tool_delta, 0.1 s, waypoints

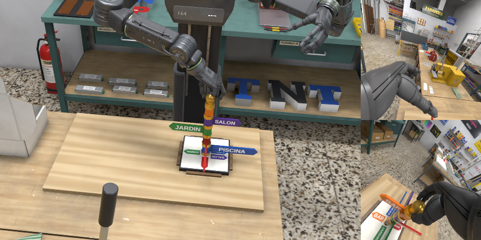R 126 854 1162, 1 100 0, 98 -1 -20, 31, tips 13 17 104, 20 60 105, 5 61 105, -8 34 55, -17 33 50. L 345 583 1083, -82 55 -15, -18 0 98, 81, tips 13 10 103, 18 -89 104, 3 -89 105, -11 -90 102, -24 -88 86. Base. Camera 1154, 2 64 77, 100 -3 0

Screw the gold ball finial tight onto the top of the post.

R500500500500500509500t500499500i500499501m501499500r500500500l500500500 L500500500500500500500 B500500500
